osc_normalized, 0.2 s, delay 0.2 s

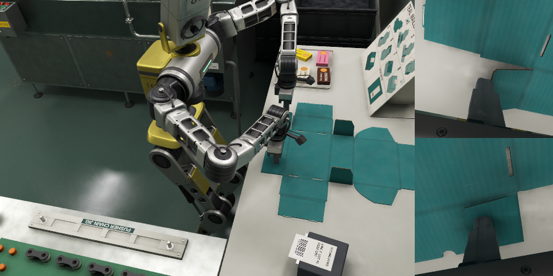R 386 -110 22, 0 -1 -100, 10 -100 1, 0. L 362 139 46, 0 1 -100, 10 -99 -1, 0. Base. Camera 604 -1016 1072, -33 63 -70, 92 36 -11

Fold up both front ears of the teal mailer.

[0.000, 0.000, 0.000, 0.000, 0.000, 0.000, 1.00, 0.016, -0.165, 0.025, 0.000, 0.000, 0.000, 1.00, 0.000, 0.000, 0.000]
